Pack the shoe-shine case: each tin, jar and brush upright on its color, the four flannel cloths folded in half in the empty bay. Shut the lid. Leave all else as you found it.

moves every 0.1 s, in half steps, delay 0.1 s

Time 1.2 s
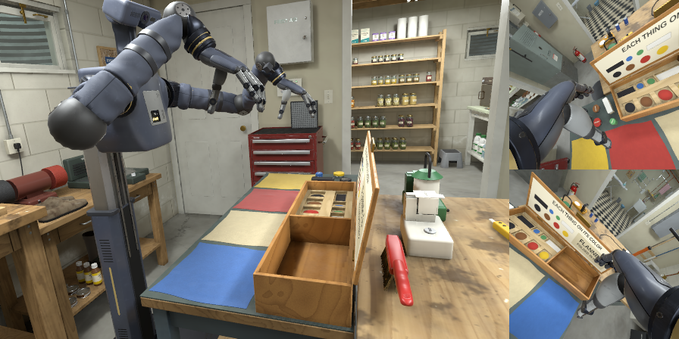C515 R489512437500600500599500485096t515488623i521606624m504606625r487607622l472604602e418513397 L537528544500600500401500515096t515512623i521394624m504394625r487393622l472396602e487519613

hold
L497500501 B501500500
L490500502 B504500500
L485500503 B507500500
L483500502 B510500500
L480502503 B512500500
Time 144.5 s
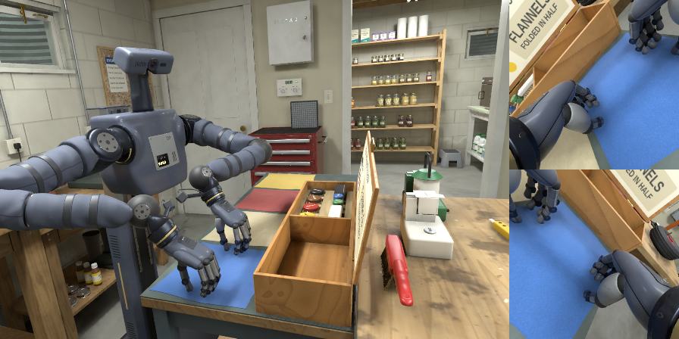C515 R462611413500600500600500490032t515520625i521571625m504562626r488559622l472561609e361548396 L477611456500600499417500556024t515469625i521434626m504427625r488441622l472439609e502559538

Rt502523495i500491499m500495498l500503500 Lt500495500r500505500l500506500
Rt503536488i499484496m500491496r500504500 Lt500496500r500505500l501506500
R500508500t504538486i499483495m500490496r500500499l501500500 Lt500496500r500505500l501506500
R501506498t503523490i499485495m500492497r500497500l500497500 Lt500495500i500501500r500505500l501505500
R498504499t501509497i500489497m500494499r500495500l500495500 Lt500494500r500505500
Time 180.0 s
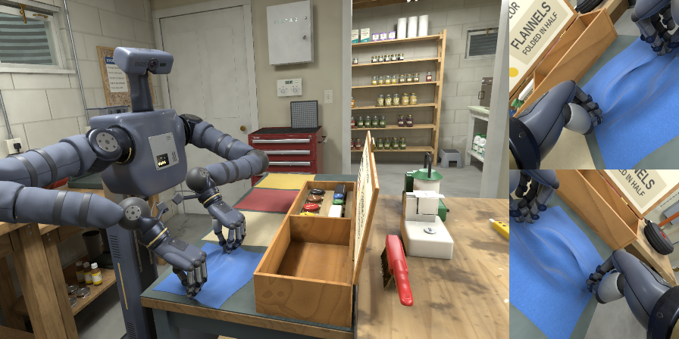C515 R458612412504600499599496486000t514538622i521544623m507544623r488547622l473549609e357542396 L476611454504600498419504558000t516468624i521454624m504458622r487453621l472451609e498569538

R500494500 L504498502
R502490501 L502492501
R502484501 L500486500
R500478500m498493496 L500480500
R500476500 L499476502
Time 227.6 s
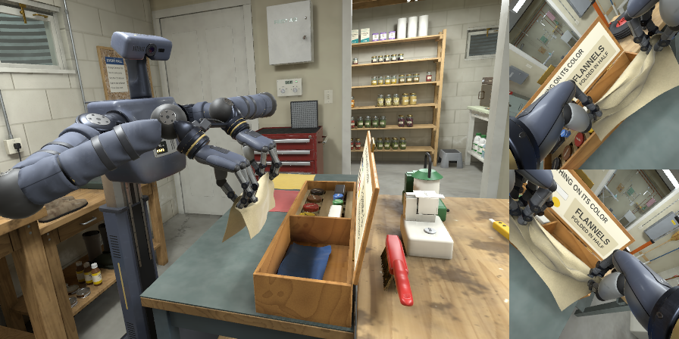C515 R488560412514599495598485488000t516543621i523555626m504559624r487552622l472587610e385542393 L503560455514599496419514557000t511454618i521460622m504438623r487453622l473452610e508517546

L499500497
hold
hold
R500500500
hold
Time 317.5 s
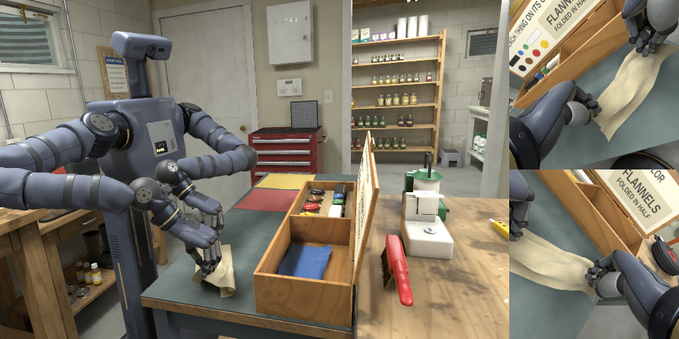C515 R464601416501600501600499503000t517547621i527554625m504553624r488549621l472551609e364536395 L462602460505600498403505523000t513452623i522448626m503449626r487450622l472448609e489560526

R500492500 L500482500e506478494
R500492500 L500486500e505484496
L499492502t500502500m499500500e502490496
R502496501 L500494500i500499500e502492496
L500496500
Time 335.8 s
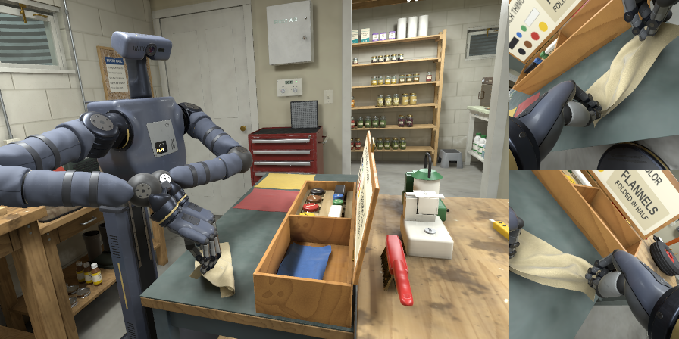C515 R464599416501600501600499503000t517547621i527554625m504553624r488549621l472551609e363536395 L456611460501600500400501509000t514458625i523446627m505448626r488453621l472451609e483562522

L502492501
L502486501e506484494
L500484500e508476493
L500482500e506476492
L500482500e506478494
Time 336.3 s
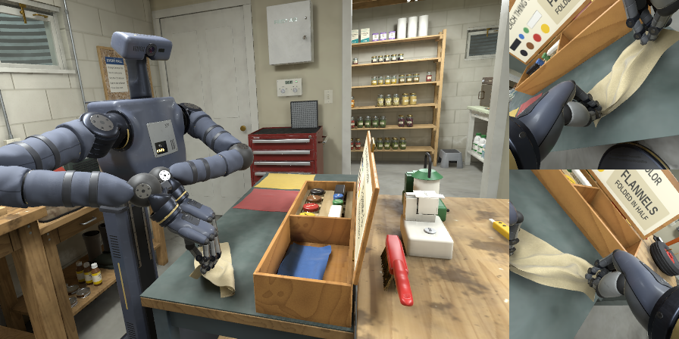C515 R464599416501600501600499503000t517547621i527554625m504553624r488549621l472551609e363536395 L456607460501600500400501509000t514458625i523446627m505448626r488453621l472451609e485558521

L500482500e506478494
L500482500e506478494
L500482500e506478494
L500482500e505482496
L500486500e504486497
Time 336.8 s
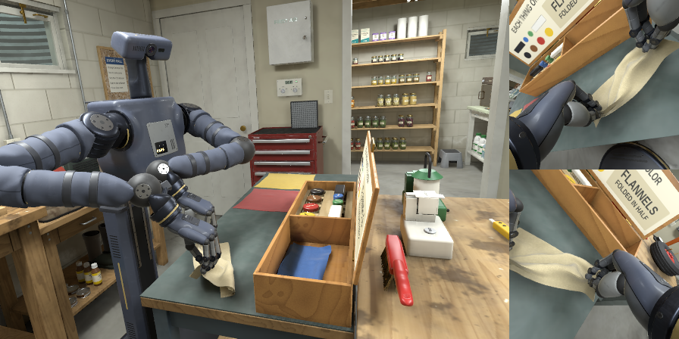C515 R464599416501600501600499503000t517547621i527554625m504553624r488549621l472551609e363536395 L456602459501600500400501509000t514458625i523446627m505448626r488453621l472451609e486552520

L500490500e502490496
L500494500e501494498
L499496502e501494498
Le500498500
L500500500
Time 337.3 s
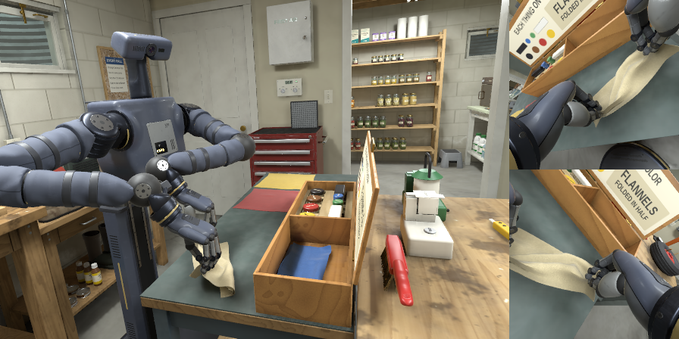C515 R464599416501600501600499503000t517547621i527554625m504553624r488549621l472551609e363536395 L456601460501600500400501509000t514458625i523446627m505448626r488453621l472451609e487550519

hold
hold
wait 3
R500496500 L502496501500504500500
R500492500 L504492502500508500500
R500486500 L507484504500512500500
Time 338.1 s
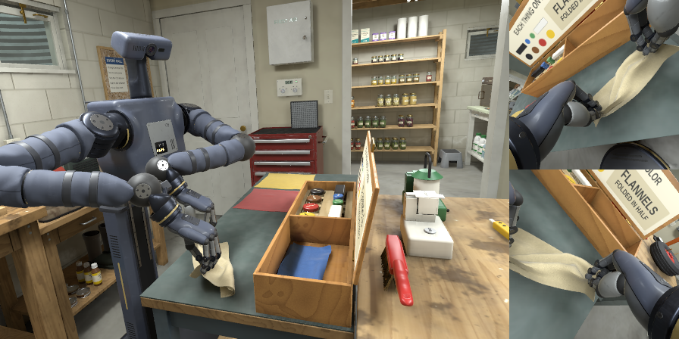C515 R464599416501600501600499503000t517547621i527554625m504553624r488549621l472551609e363536395 L457601459501600500401501510000t514458625i523446627m505448626r488453621l472451609e487550519

R500480500498502499500 L510478503500516500500
R502474501 L514474503500520500500
R502468501501502498500 L517470502501524498500
R502460501499504497500 L524464502499522497500
R500458500497506496500 L527464501499518497500
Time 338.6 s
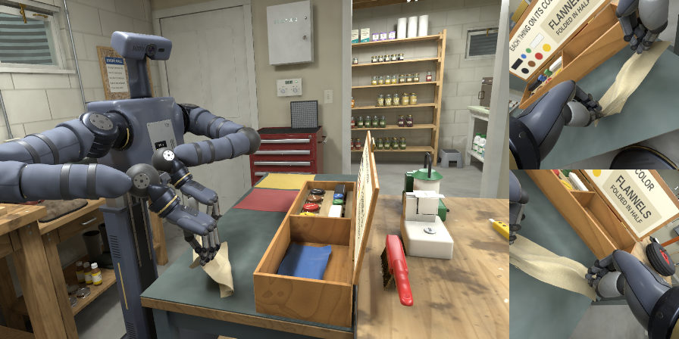C515 R464592416502600500600498501000t517547621i527554625m504553624r488549621l472551609e362533395 L460593460502600500404502529000t514458625i523447627m505447626r488453621l472451609e494543524

R500462500499504497500 L528466499499514497500
R502468501499504497500 L529466497499512497500
R503474499499504497500 L530466498499512497500e521468520
R501480498 L530468498499512497500e519466519
R500484500499502497500 L529468497499512497500
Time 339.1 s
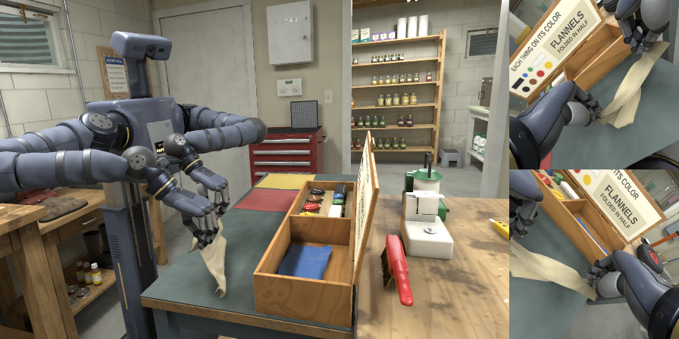C515 R465583416505600499600495497000t517547621i527554625m504553624r488549621l472551609e361531395 L469584460505600499409505541000t514458625i523447627m505447626r488453621l472451609e500535530

R500484500 L529466497499510497500
R502476501499504497500 L530466498500510496500
R503468499499504497500 L530466498500512496500
R505462498499504497500 L528466499499510497500
R509458500500504496500 L525464500499508497500
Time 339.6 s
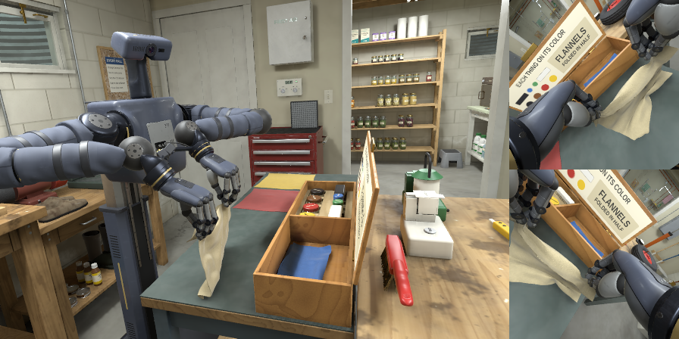C515 R465576416507600498600493494000t517547621i527554625m504553624r488549621l472551609e361530395 L477575459508600498414508551000t514458625i523447627m505447626r488453621l472451609e504529535

R512456499498504495500 L526462498499506497500
R513458498 L523462499499504497500
R517460498499502497500 L522462501499502497500
R520460497499504497500 L522462501500502496500
R520460497499504497500 L522460501498502495500e505474512
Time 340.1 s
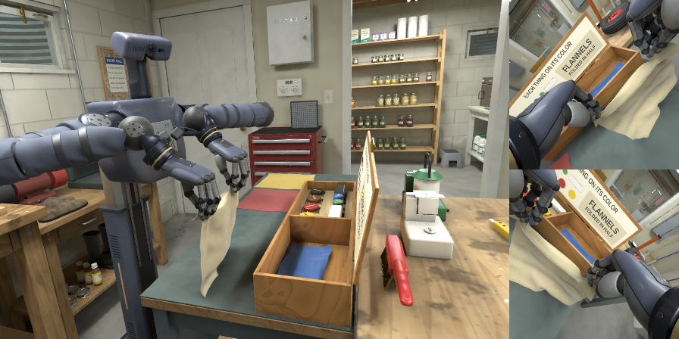C515 R469564415511599497599489491000t517547621i527554625m504553624r488549621l472551609e365532394 L483564458510599497417510554000t514458625i523447627m505447626r488453621l472451609e506523539

R521460500499502497500 L521460500497502496500e506474514
R522462498497502496500 L521462500499502497500e503476511
R522462496498502495500 L522462498499502497500e501478507
R523462494 L523462494499502497500e501478507
R524464493499502497500 L525464495499502497500
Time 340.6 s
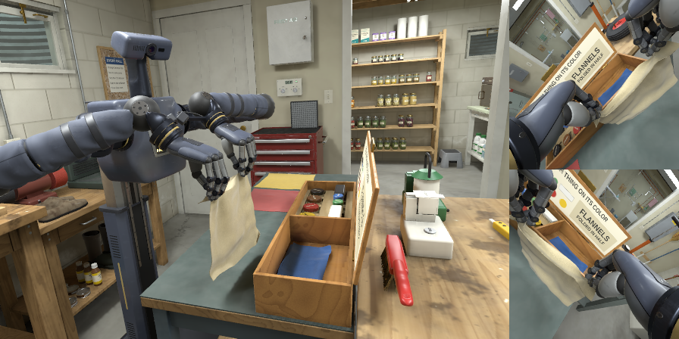C515 R475554414514599496598486489000t517547621i527554625m504553624r488549621l472551609e374534392 L490553458514599495418514556000t514458625i523447627m505447626r488453621l472451609e506517542

R525464491 L525464495499502497500
R524464493499502497500 L526464494499502497500
R522468493499502497500 L522470493499502497500
R519474494 L519476494499500497500
R514482494499500497500 L514480496499500497500
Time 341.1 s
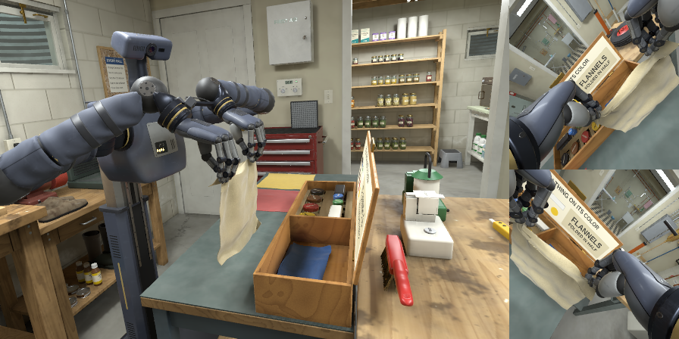C515 R482544412516599495598484488000t517547621i527554625m504553624r488549621l472551609e383535392 L496544456516599495419516557000t514458625i523447627m505447626r488453621l472451609e507513543

R509488496 L508486498
L503494499
hold
hold
R500500500
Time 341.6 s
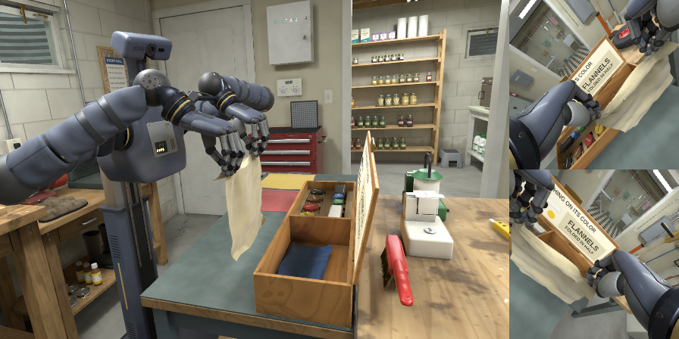C515 R484542411517598495598483488000t517547621i527554625m504553624r488549621l472551609e385535392 L498542455517598495420517557000t514458625i523447627m505447626r488453621l472451609e506512544

hold
hold
hold
hold
hold
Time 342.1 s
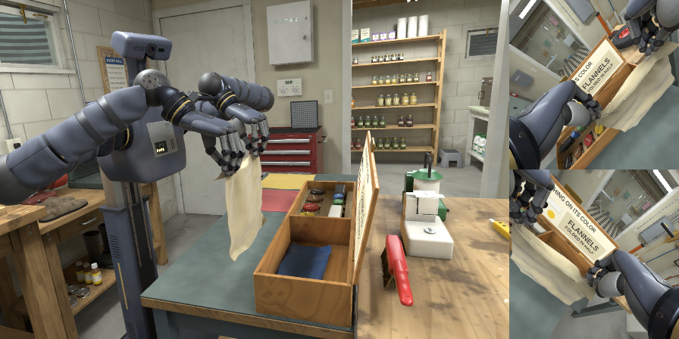C515 R484542411517598495598483488000t517547621i527554625m504553624r488549621l472551609e385535392 L498542455517598495420517557000t514458625i523447627m505447626r488453621l472451609e506512544

hold
hold
hold
hold
hold
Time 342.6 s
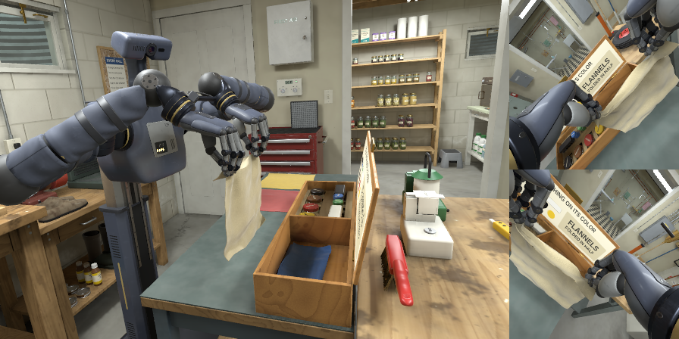C515 R484542411517598495598483488000t517547621i527554625m504553624r488549621l472551609e385535392 L498542455517598495420517557000t514458625i523447627m505447626r488453621l472451609e506512544

hold
hold
hold
hold
hold
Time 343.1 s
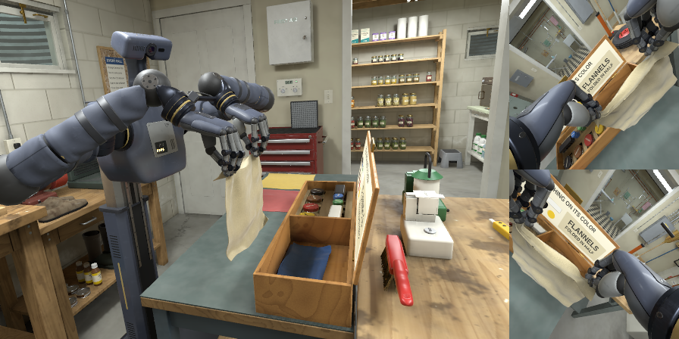C515 R484542411517598495598483488000t517547621i527554625m504553624r488549621l472551609e385535392 L498542455517598495420517557000t514458625i523447627m505447626r488453621l472451609e506512544

hold
hold
hold
hold
hold
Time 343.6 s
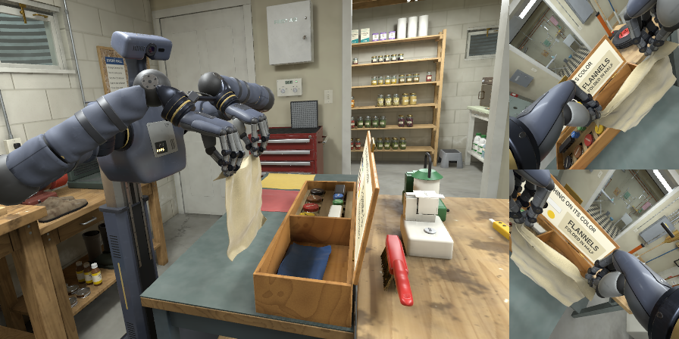C515 R484542411517598495598483488000t517547621i527554625m504553624r488549621l472551609e385535392 L498542455517598495420517557000t514458625i523447627m505447626r488453621l472451609e506512544

hold
hold
hold
hold
hold
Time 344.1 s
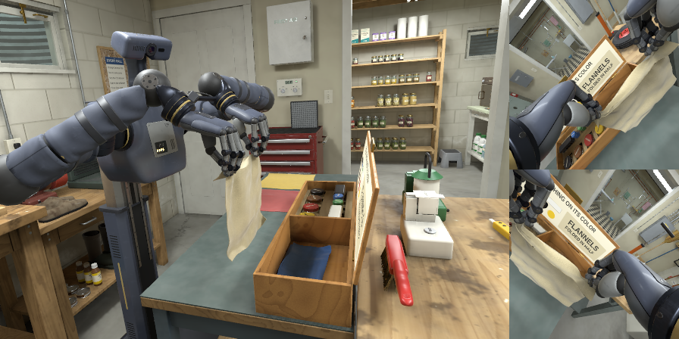C515 R484542411517598495598483488000t517547621i527554625m504553624r488549621l472551609e385535392 L498542455517598495420517557000t514458625i523447627m505447626r488453621l472451609e506512544

hold
hold
hold
hold
hold
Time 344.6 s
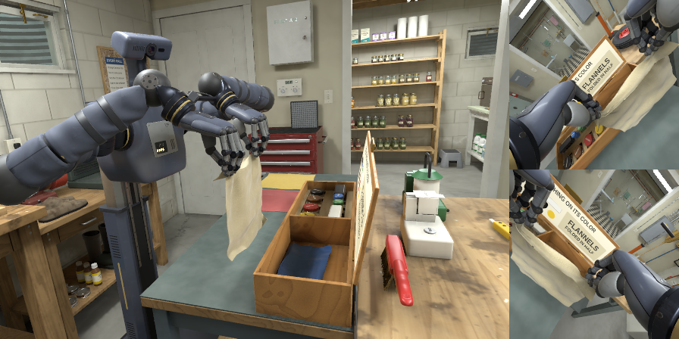C515 R484542411517598495598483488000t517547621i527554625m504553624r488549621l472551609e385535392 L498542455517598495420517557000t514458625i523447627m505447626r488453621l472451609e506512544

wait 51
R505498498 L507498499
R511496497 L513494498
R519492494498502499500 L521492495
R527490492 L527490492499500497500
R535486489499500497500 L535486489
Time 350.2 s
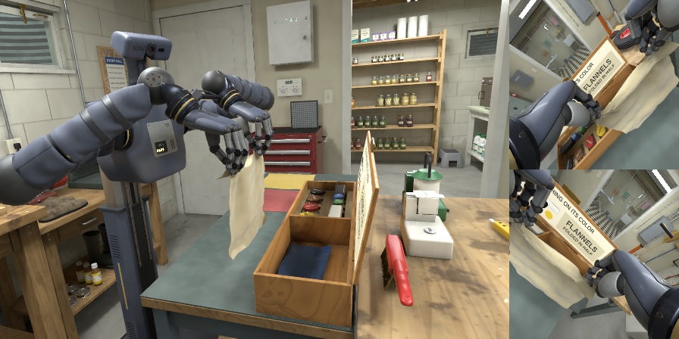C515 R488541410517598494598482487000t517547621i527554625m504553624r488549621l472551609e390536392 L502540454517598494420517557000t514458625i523447627m505447626r488453621l472451609e507512544

R539484487 L541484488499502497500
R542488486497500496500 L543486487497502496500
R543490487 L543490487e499492502
R543492487 L543494487499500497500
R544494485 L543494487
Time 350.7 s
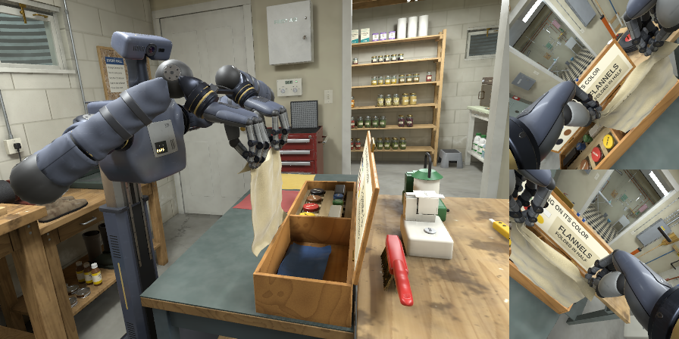C515 R499537406519598493597480488000t517547621i527554625m504553624r488549621l472551609e401536393 L514537450519598494421520557000t514458625i523447627m505447626r488453621l472451609e506510544

R544500485 L543498487
R544504485 L545502488
R542504484 L543506487
R542506486 L543508487
R542510486 L542510486
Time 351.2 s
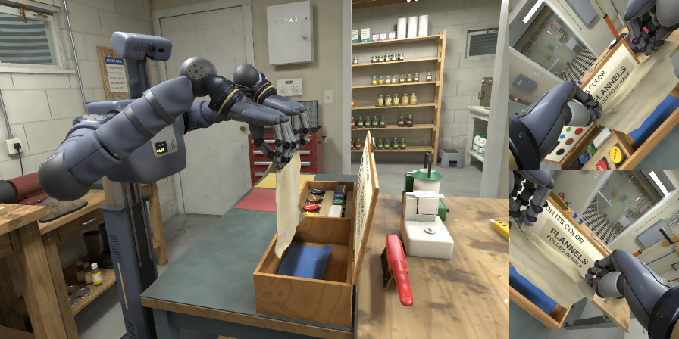C515 R511538403519598493597480488000t517547621i527554625m504553624r488549621l472551609e409536395 L525538446520598494421520558000t514458625i523447627m505447626r488453621l472451609e506512543

R542514486 L542514486
R539518487 L541520488
R536524488 L538524489
R536528488 L535528489e498508492
R533530488 L532530490
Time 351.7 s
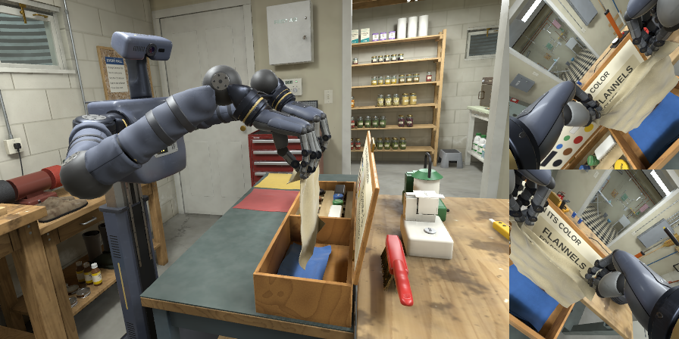C515 R522543399519598493597480488000t517547621i527554625m504553624r488549621l472551609e417537398 L536543443519598494421520558000t514458625i523447627m505447626r488453621l472451609e505515540

R528532490 L530534491
R523538492 L524538493
R516542495 L516542495
R509544496 L508546498
R504538497 L504542500
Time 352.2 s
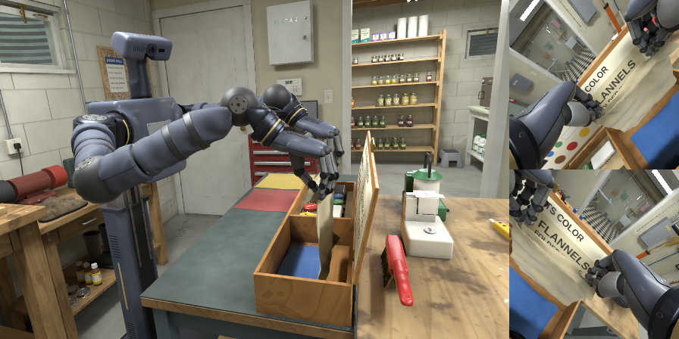C515 R528555397519598493597480488000t517547621i527554625m504553624r488549621l472551609e421541401 L543555440520598493421520558000t514458625i523447627m505447626r488453621l472451609e505522538

R501534498 L502532501
R500524500 L500524500
R500516500 L500516500
R500506500 L500508500
hold
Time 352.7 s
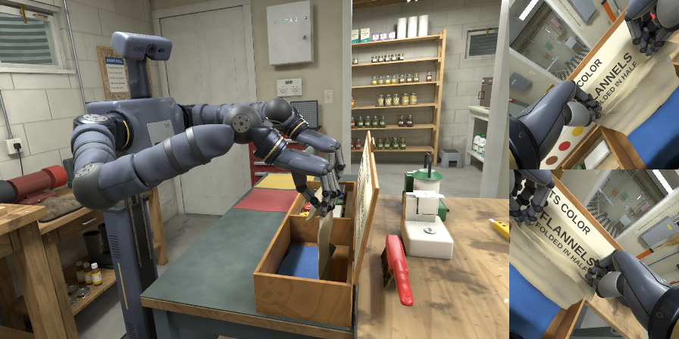C515 R529561396519598493597480488000t517547621i527554625m504553624r488549621l472551609e420544401 L543561440520598493421520557000t514458625i523447627m505447626r488453621l472451609e505525538

hold
hold
hold
hold
hold
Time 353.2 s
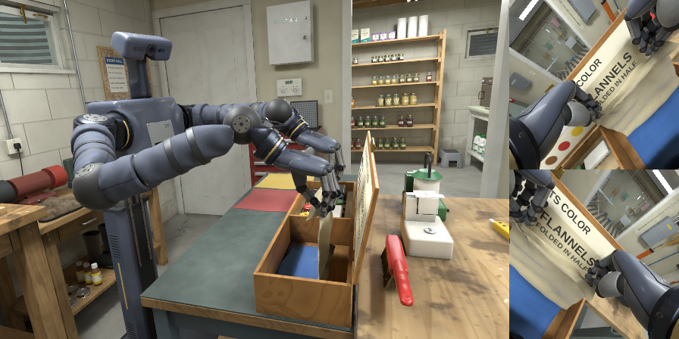C515 R529561396519598493597480488000t517547621i527554625m504553624r488549621l472551609e420544401 L543561440520598493421520557000t514458625i523447627m505447626r488453621l472451609e505525538

hold
hold
R500500500
hold
hold
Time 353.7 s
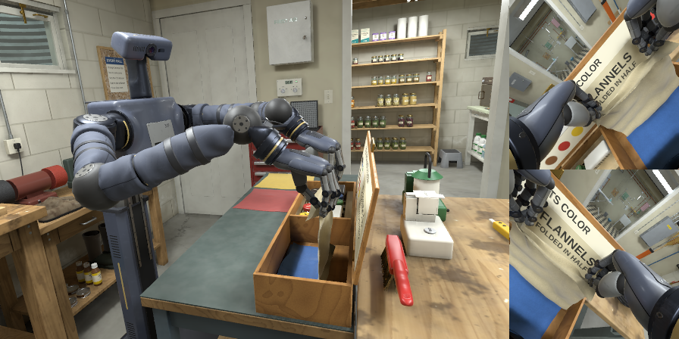C515 R529561396519598493597480488000t517547621i527554625m504553624r488549621l472551609e420544401 L543561440520598493421520557000t514458625i523447627m505447626r488453621l472451609e505525538

R499504502 L499504502
R496510503 L496510503
R492514502501500498500 L494514503
R489516503 L488518505500498500500
R483518507 L483518507
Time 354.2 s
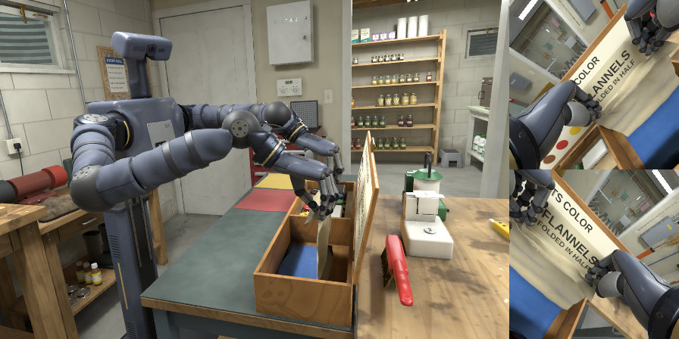C515 R527564397520598494597479488000t517547621i527554625m504553624r488549621l472551609e418546400 L542564441520598493420520557000t514458625i523447627m505447626r488453621l472451609e506527539

R477518508 L478518507
R476518507 L476516510e505502507
R476516507 L475516509
R476518507 L476518507
R477520508 L477522508
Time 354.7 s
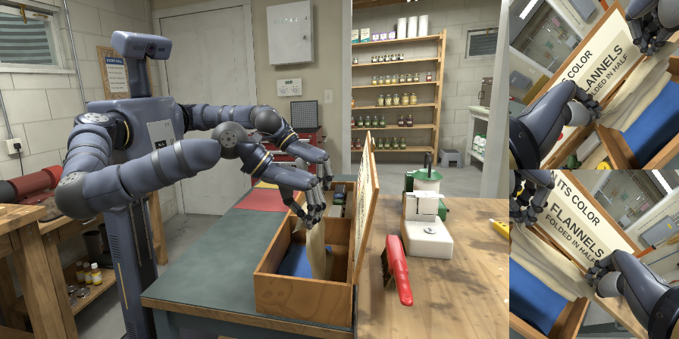C515 R521569399520598493597479488000t517547621i527554625m504553624r488549621l472551609e411548398 L535569443520598493420520557000t514458625i523447627m505447626r488453621l472451609e507529542

R478520507 L479520509
R478520507 L479520509
R478520507 L478520507
R477520508 L478520507
R478522507 L478520507
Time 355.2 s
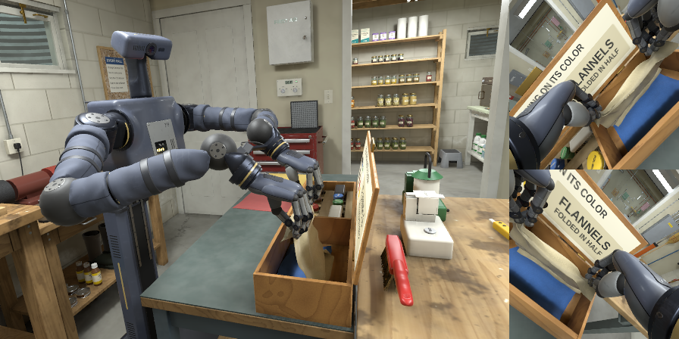C515 R516574401520598494597479488000t517547621i527554625m504553624r488549621l472551609e405550397 L530574445520598493420520557000t514458625i523447627m505447626r488453621l472451609e507531543

R480522507 L477520508
R480522507 L479522509
R478520507 L480522507e502506505
R478520507 L480520507
R478518507 L480518507
